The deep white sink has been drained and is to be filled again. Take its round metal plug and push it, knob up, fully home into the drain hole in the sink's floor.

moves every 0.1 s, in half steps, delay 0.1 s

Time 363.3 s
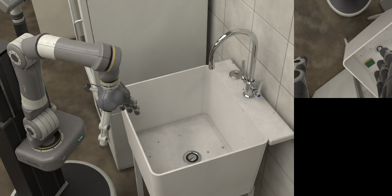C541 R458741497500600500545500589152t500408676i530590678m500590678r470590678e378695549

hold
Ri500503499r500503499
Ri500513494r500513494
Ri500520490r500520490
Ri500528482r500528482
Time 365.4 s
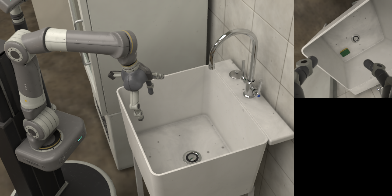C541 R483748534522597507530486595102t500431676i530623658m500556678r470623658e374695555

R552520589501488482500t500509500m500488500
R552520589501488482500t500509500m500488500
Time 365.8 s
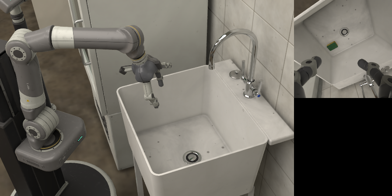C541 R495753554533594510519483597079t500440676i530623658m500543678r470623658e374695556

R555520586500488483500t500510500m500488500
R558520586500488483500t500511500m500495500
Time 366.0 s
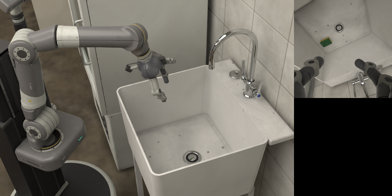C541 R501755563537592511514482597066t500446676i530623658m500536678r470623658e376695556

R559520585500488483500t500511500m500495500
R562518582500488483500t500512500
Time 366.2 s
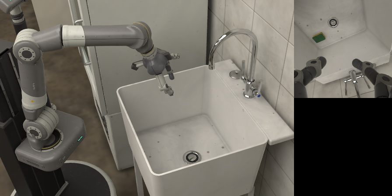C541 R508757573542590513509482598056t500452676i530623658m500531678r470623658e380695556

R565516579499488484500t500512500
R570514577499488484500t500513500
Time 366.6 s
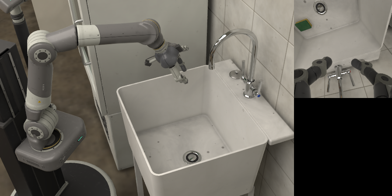C541 R523761591550585516498483598041t500465676i530623658m500529678r470623658e391698556

R579512568497486483500t500503499i500501499m500497499r500501499
R583510564496486484500t500509498i500499500m500493498r500499500
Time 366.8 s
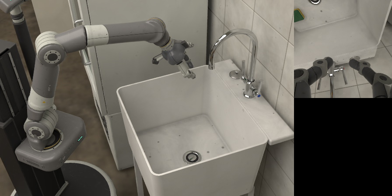C541 R529762597553583517495484599035t500466676i530623659m500524677r470623659e398700557

R586510561496488484500t500501501i500503497m500510503r500503497
R589510556494488483500i500504496m500508502r500504496
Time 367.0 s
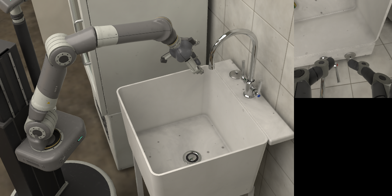C541 R540763606557580518487487598026t500471675i530620661m500520676r470620661e407703558

R590510551494488483500i500505496r500505496
R588510546496488484500i500505496r500505496
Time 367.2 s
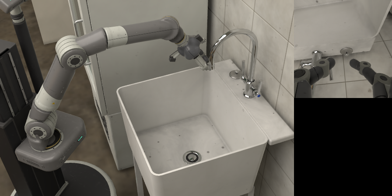C541 R550764612560578519482490598033t500470675i530621660m500527678r470621660e415708560

R582514537494490486500
R571518526494492489500
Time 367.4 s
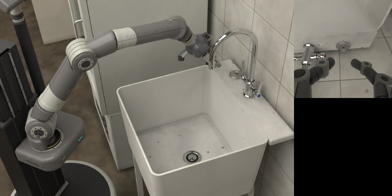C541 R559766617562575521478492597035t500470676i530624658m500528678r470624658e424713563

R552522519496494490500
R531516509497496492500
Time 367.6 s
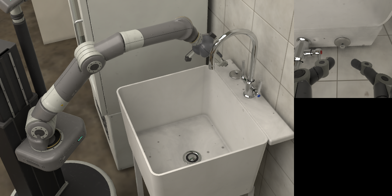C541 R567768620564574521475495597036t500469676i530624658m500528678r470624658e430719566

R513506501
hold
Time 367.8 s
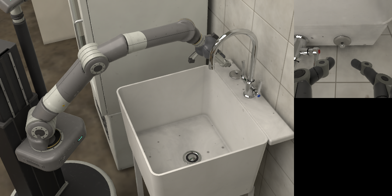C541 R569769621565573521473496596036t500469676i530623658m500528678r470623658e433721567

hold
hold
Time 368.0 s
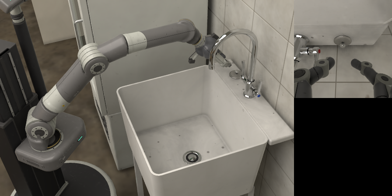C541 R569769621566572521473497596036t500469676i530623658m500528678r470623658e433721567

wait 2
R501498499
hold
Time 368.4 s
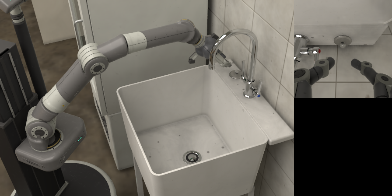C541 R569769621566572521473497596036t500469676i530623658m500528678r470623658e433721567

R499498499
hold
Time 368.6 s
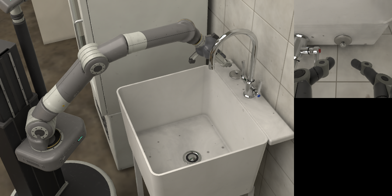C541 R569769621566572521473497596036t500469676i530623658m500528678r470623658e433721567

hold
R511516506
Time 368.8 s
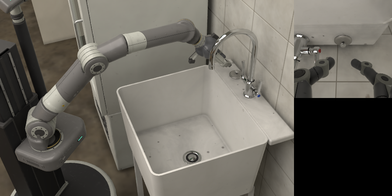C541 R569769621566572521473497596036t500469676i530623658m500528678r470623658e433721567

R525532511
R535546516
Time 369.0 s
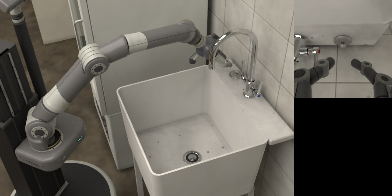C541 R571771622566572521473496596036t500469676i530623658m500528678r470623658e434722567

R540550514
R537550514
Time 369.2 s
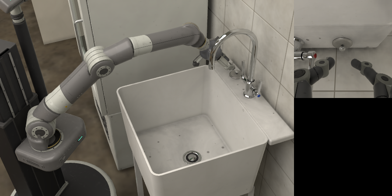C541 R575776623566572521473496596036t500469676i530623658m500528678r470623658e438727569

R534546511
R525534509
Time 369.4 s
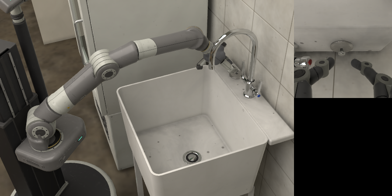C541 R579782625566572521473496596036t500469676i530623658m500528678r470623658e442732571

R518526507
R514518506
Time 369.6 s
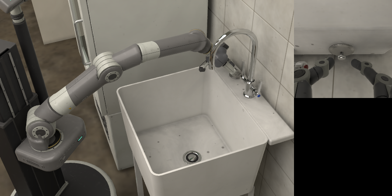C541 R581785626566572521473497596036t500469676i530623658m500528678r470623658e445736572

R508514503
hold
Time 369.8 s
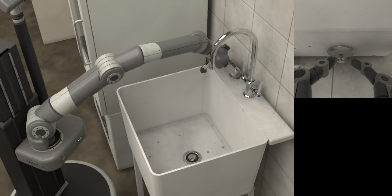C541 R583788626566572521473497596036t500469676i530623658m500528678r470623658e446738573

hold
R501498499
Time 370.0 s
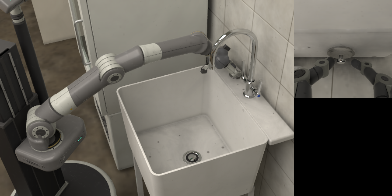C541 R583788627566572521473497596036t500469676i530623658m500528678r470623658e447739574

R501500499
Rt500504500m500496500
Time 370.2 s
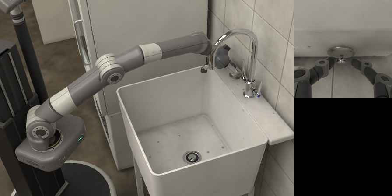C541 R583788626566572521473497596036t500469676i530623658m500528678r470623658e447739574

Rt500505500
Rm500496500
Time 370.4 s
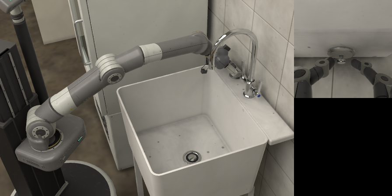C541 R584788626566572521473497596035t500470676i530623658m500528678r470623658e447739574

Rt500505500m500496500
Rt500505500m500496500
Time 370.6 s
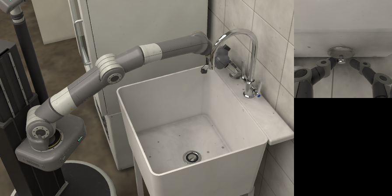C541 R584788626566572521473497596028t500473676i530623658m500525678r470623658e447739573

Rm500496500
Rt500505500m500496500
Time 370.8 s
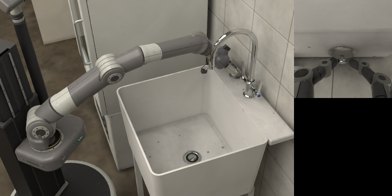C541 R584788626566572521473497596023t500476676i530623658m500522678r470623658e447739573

Rt500505500m500496500
Rt500505500m500496500
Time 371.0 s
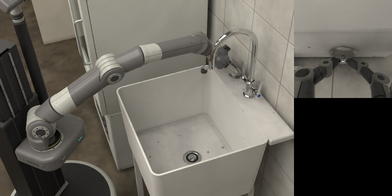C541 R584788626566572521473497596019t500478676i530623658m500520678r470623658e447739573

Rt500503499i500501499m500495498r500501499
Rt500510496i500498502m500483493r500498502
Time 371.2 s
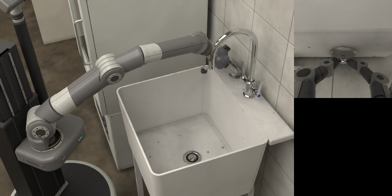C541 R584788626566572521473497596017t500479676i530623658m500520678r470623658e447739573

Rt500517492i500494505m500472487r500494505
Rt500520491i500491507m500470486r500491507
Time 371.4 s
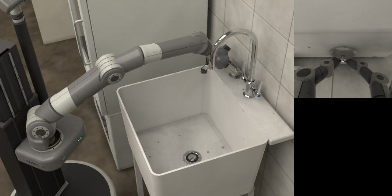C541 R584788626566572521473497596016t500480676i530623659m500519678r470623659e447739573

Rt500520491i500491507m500470486r500491507
Ri500492506r500492506
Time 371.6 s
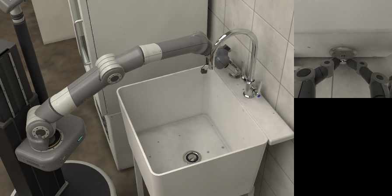C541 R584788626566572521473497596014t500481675i530616664m500518677r470616664e447739574

Ri500492505r500492505
Ri500492505r500492505
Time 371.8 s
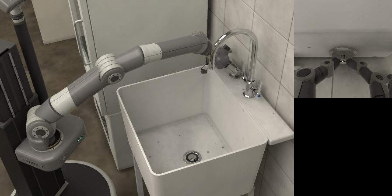C541 R584788626566572521473497596014t500481675i530612667m500518677r470612667e447739574

R500498500i500493504r500493504
R500490500i500493504r500493504
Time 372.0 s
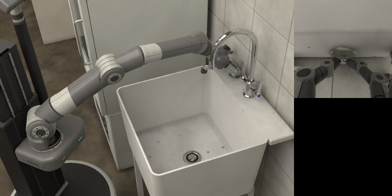C541 R584788626566572521473497596014t500481675i530607670m500518677r470607670e447739574

R496482499i500493504r500493504
R476480490
